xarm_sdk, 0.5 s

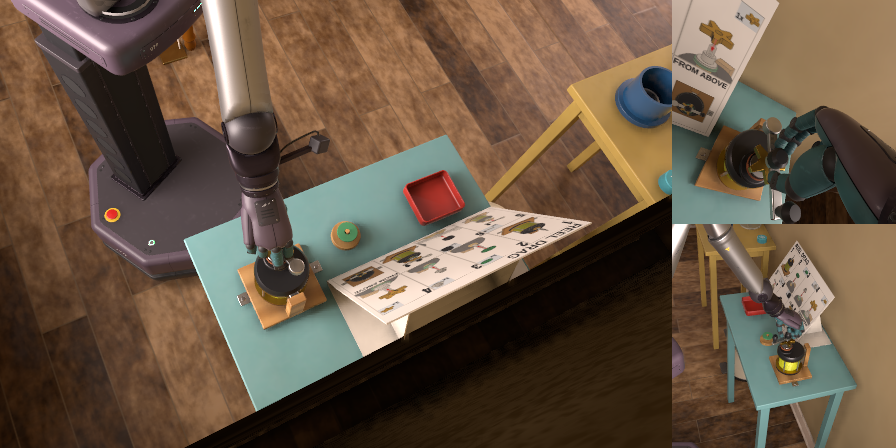R 523 -173 998, 0 2 -100, 76 -65 -1, 28, tips 15 25 125, 23 69 126, 6 68 125, -10 40 66, -21 39 60. Base. Camera 686 -430 1891, -10 36 -93, 83 55 12
arm.set_servo_cartesian([523.1, -172.6, 997.8, -179.4, -0.6, 49.6])
arm.set_gripper_position(250)
arm.move_thumb(14.7, 25.3, 124.9)
arm.move_index(23.3, 68.5, 125.8)
arm.move_middle(6.1, 68.4, 125.4)
arm.move_ring(-9.7, 39.9, 66.0)
arm.move_little(-21.0, 39.4, 59.8)
base.move(0.0, 0.0, 0.0)

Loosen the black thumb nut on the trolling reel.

arm.set_servo_cartesian([526.5, -170.8, 1000.2, -179.9, -0.1, 1.6])
arm.set_gripper_position(262)
arm.move_thumb(15.7, 24.3, 123.9)
arm.move_index(24.3, 69.6, 125.8)
arm.move_middle(6.0, 68.9, 125.6)
arm.move_ring(-9.7, 39.9, 65.9)
arm.move_little(-21.6, 39.5, 59.5)
base.move(0.0, -0.1, 0.0)
